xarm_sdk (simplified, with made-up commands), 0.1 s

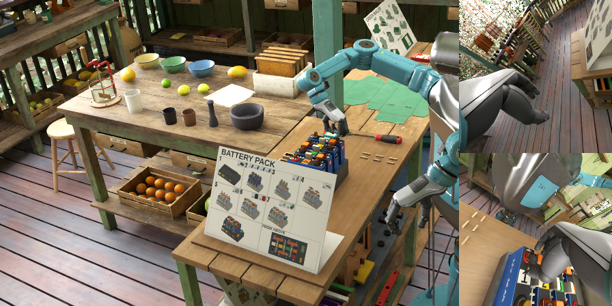R 418 -273 1043, 0 0 -100, -52 85 0, 7, tips 17 31 106, 18 63 108, 7 43 73. L 449 431 1195, 0 0 -100, -100 -1 0, 43, tips 15 -18 125, 21 -76 126, 5 -76 126. Base. Camera 882 1382 2036, -4 -86 -51, -98 12 -12
right.set_servo_cartesian([417.9, -273.2, 1042.6, -180.0, 0.1, -148.6])
right.set_gripper_position(63)
right.move_thumb(17.1, 31.0, 106.0)
right.move_index(17.7, 63.1, 108.0)
right.move_middle(6.6, 43.2, 72.7)
left.set_servo_cartesian([449.1, 431.3, 1195.4, -179.8, 0.2, -89.6])
left.set_gripper_position(379)
left.move_thumb(15.4, -17.7, 124.7)
left.move_index(21.1, -75.5, 125.7)
left.move_middle(4.8, -75.6, 125.9)
base.move(0.0, 0.0, 0.0)

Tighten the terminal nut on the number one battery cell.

right.set_servo_cartesian([417.8, -273.1, 1041.6, -180.0, 0.1, -144.6])
right.set_gripper_position(65)
right.move_thumb(17.3, 31.0, 106.0)
right.move_index(17.8, 63.2, 107.9)
right.move_middle(6.5, 43.1, 73.8)
left.set_servo_cartesian([449.1, 431.3, 1195.3, -179.8, 0.1, -89.6])
left.move_thumb(15.3, -17.9, 124.8)
left.move_index(21.0, -75.6, 125.6)
base.move(0.1, 0.1, 0.0)
